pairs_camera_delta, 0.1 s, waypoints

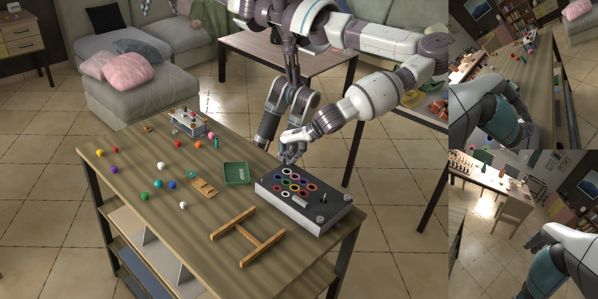R -310 -672 1825, 0 80 60, -97 15 -20, 119, tips 21 -14 152, 30 130 154, 6 130 155. L 252 37 1445, -1 79 61, 95 20 -25, 0, tips 28 -44 152, 31 -65 152, 9 -56 78. Base. Camera 1862, 0 -80 -60

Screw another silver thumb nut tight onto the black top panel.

R: position x=-1 y=+0 z=+0 rotation rx=+0.0 ry=-0.7 rz=-0.4 index index_x=+0 index_y=+0 index_z=+0 | L: position x=-2 y=+1 z=-3 rotation rx=-0.5 ry=-0.2 rz=-0.2 thumb thumb_x=-2 thumb_y=-25 thumb_z=-9 index index_x=-2 index_y=+18 index_z=-9 middle middle_x=+0 middle_y=+0 middle_z=+0 | base forward=+0 left=+0 turn_left=+0.0
